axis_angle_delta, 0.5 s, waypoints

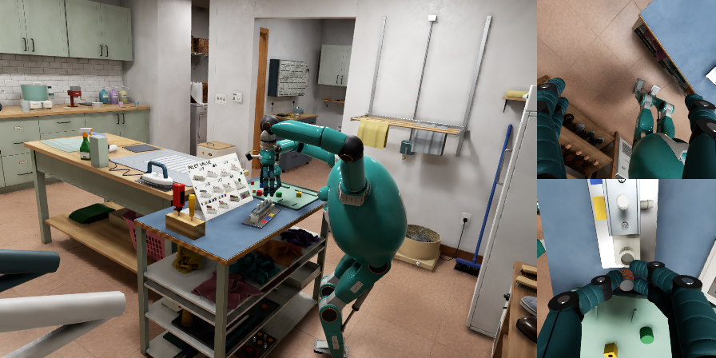R 448 -144 944, -1 0 -100, 97 -23 0, 8, tips 0 -13 145, 12 12 147, -12 13 147. L 398 426 1156, 0 0 -100, 35 -94 0, 126, tips 0 75 145, 12 -74 147, -12 -74 147. Base. Camera 197 1747 1597, 14 -95 -29, -98 -16 7

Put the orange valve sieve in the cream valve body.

right position: 0.2 0.4 -0.6; rotation: -0.10 -0.35 0.93 1.3; gripper: 0.0; thumb: 0.0 0.9 -0.4; index: 0.0 0.0 0.0; middle: 0.0 -1.4 -0.6
left position: 0.0 -0.1 0.0
